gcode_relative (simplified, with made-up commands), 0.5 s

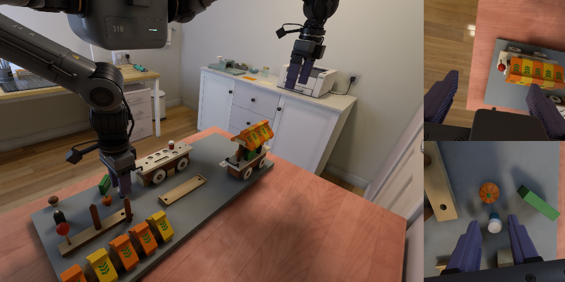R 391 -270 60, 0 0 -100, -100 1 0, 37. L 603 238 331, 0 0 -100, 0 -100 0, 94. Base. Camera 839 -454 486, -54 67 -51, 74 66 9

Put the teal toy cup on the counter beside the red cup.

T1 G91 G1 X-0.2 Y0.1 Z-8.8 A0.0 B0.0 C0.0 S0.0
